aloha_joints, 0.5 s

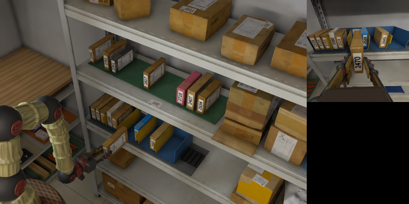R joints -15 20 89 75 13 -74 1, 570 80 95, 94 2 -34, 3 -100 0, 33. Torso joints 394. Base. Camera -233 -797 1483, 61 43 -67, 58 -81 0
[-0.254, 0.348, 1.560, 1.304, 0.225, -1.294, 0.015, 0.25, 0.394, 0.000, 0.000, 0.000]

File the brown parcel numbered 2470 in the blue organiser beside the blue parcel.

[-0.237, 0.433, 1.461, 1.304, 0.208, -1.278, 0.012, 0.00, 0.394, 0.000, 0.000, 0.000]
